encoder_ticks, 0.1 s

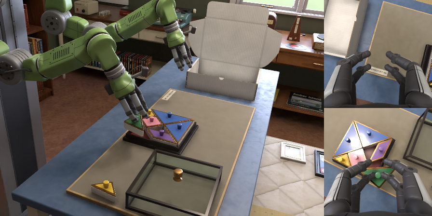R joints -8 -27 81 63 43 -109 108, 557 -93 122, 44 21 -87, 45 -89 1, 26, tips 18 -21 147, 18 21 147, -18 13 147, -18 -13 146. L joints 14 -16 79 62 138 122 -132, 569 318 162, 42 11 -90, 24 -97 0, 34, tips 18 25 146, 18 -25 147, -18 -25 147, -18 25 147. Torso joints 737. Base. Camera 934 -919 620, -31 83 -46, 92 38 6
1957,1741,2974,2765,2541,811,3278,26,18,-21,147,18,21,147,-18,13,147,-18,-13,146,2206,1868,2943,2749,3616,3438,544,34,18,25,146,18,-25,147,-18,-25,147,-18,25,147,737,0,0,2048

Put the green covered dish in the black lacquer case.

1949,1767,2965,2739,2588,799,3209,26,18,-21,147,18,21,146,-18,-2,140,-18,2,140,2206,1868,2944,2749,3616,3438,544,34,18,25,146,18,-25,147,-18,-25,147,-18,24,146,737,0,0,2048
